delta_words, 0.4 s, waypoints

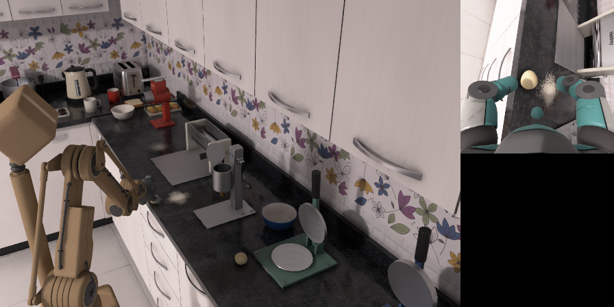R -349 1020 1574, 14 60 79, 91 -40 15, 66, tips 0 -43 120, 37 22 119, -38 22 120. Camera 1098, 0 47 88, 100 1 0

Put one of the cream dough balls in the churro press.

R right 10 down 42 away 48t500501500i501500501m500500500
